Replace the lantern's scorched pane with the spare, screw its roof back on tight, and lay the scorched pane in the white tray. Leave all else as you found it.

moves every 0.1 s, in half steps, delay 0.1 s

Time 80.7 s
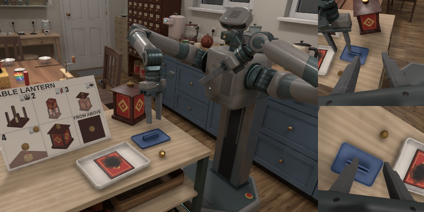C525 R502631482506599486449491415056e478555574 L549583495440569540556500583050e654569425

R537562425516454512500
R535558427515456510500
R533552434513460511500
R526542447510466507500
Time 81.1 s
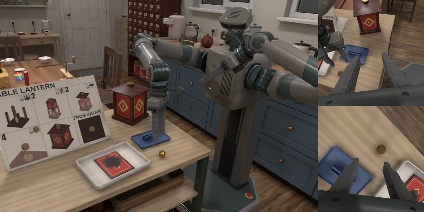C525 R506640471503600495469497405056e489564556 L549583495440569540556500583050e654569425

R521532463508474506500
R512518478
hold
R501500498499498502500
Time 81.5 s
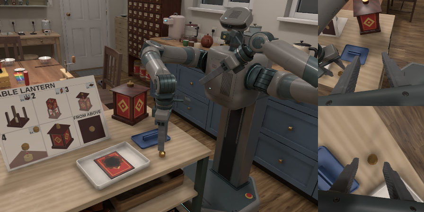C525 R510645465501600500482501402056e495568549 L549583495440569540556500583050e654568425

hold
hold
hold
hold
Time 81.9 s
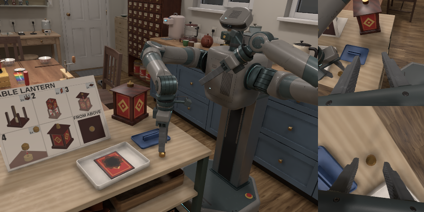C525 R510645465500600500483500402056e495567549 L549583496440569540556500583050e654569425

hold
R499498502
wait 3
R499514504500500500489
R499532504
R499546504
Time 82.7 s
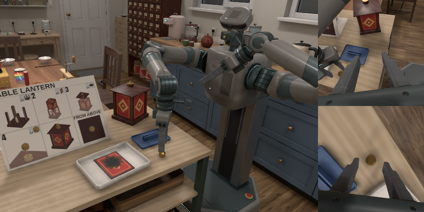C525 R509646465500600500483500402045e495569548 L549583496440569540556500583050e654569425

R501548502
R501546502
R501538502
R501526504
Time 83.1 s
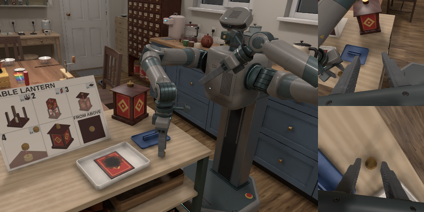C525 R509655465500600500483500402045e494573548 L549583495440569540556500583050e654569425

hold
hold
R501498502500500500476
R501498502
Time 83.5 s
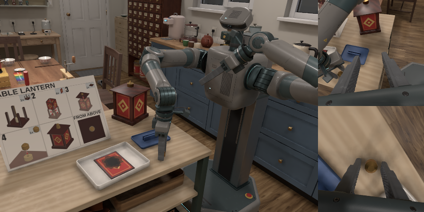C525 R509656465500600500483500402045e494574548 L549583496440569540556500583050e654569425

hold
hold
hold
R501498502500500500492
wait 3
R499472504
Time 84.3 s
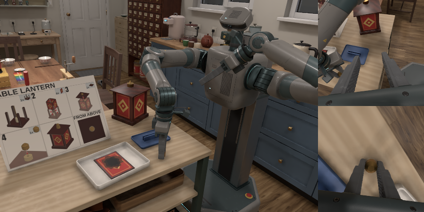C525 R509656465500600500483500402027e494574547 L549583496440569540556500583050e654569425

R497444511498496501500e498466509
R487418533498484501500e482446530
R475406559500470500500
R462404579500458500500
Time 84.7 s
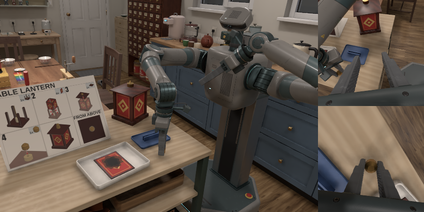C525 R508649467499600500487500401027e492567552 L549583495440569540556500583050e654569425

R458408591502452499500
R454410594502450499500
R455410596502450499500
R455410596502450499500
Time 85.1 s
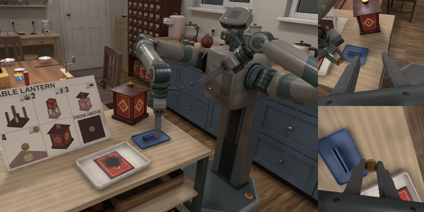C525 R502635480499600500512500401027e483559565 L549583496440569540556500583050e654569425

R455410596502450499500
R455412596502450499500
R455412596502448499500e467464589
R455414596502448499500e470466592
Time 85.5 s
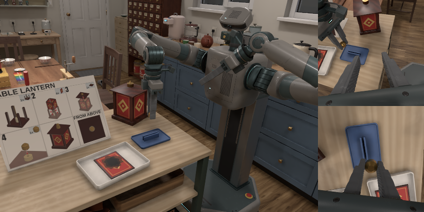C525 R495621494500600500538500407027e476553580 L549583496440569540556500583050e654569425

R455416598502448499500e474470589
R456420600502450499500e474478591
R454424601502450499500e476482590
R452432601500450500500e477488592
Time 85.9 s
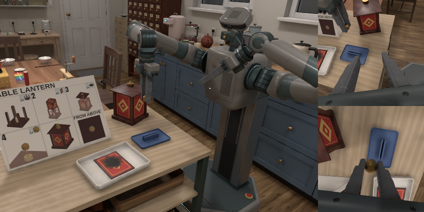C525 R488609509500600500562500422027e472548595 L549583496440569540556500583050e654569425

R451438604500450500500e477494594
R450450608500450500500e478502596
R447460613502450499500e478508598
R446474615502450499500e479516600
